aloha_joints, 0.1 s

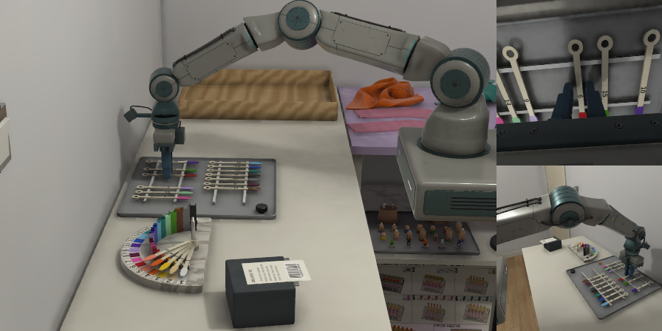R joints 21 72 32 55 -35 61 -173, 734 -91 25, 0 0 -100, 2 -100 0, 17. Torso joints 534. Base. Camera 434 1792 806, 5 -93 -37, -100 -5 0
[0.371, 1.259, 0.557, 0.958, -0.614, 1.069, -3.012, 0.15, 0.534, 0.000, 0.000, 0.000]

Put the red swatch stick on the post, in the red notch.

[0.371, 1.260, 0.557, 0.957, -0.614, 1.070, -3.012, 0.00, 0.534, 0.000, 0.000, 0.000]
